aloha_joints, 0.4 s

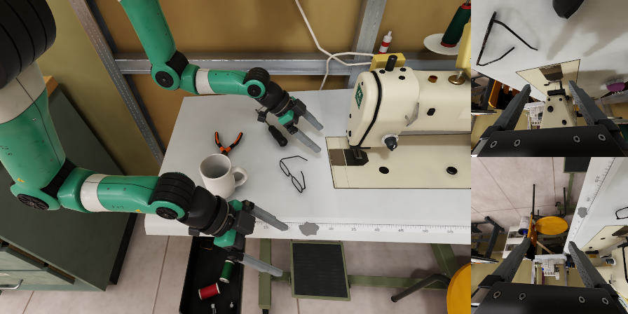R joints 8 -32 127 0 -51 5, 274 -238 136, 70 -10 -71, 20 98 6, 80. L joints -12 -3 94 1 -47 -2, 410 107 86, 68 -16 -72, 23 97 0, 80. Torso joints 456. Base. Camera 260 -447 675, -11 64 -76, 99 3 -12
[-0.211, -0.059, 1.644, 0.025, -0.814, -0.030, 1.00, 0.139, -0.556, 2.220, 0.000, -0.882, 0.087, 1.00, 0.456, 0.000, 0.000, 0.000]

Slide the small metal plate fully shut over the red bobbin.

done
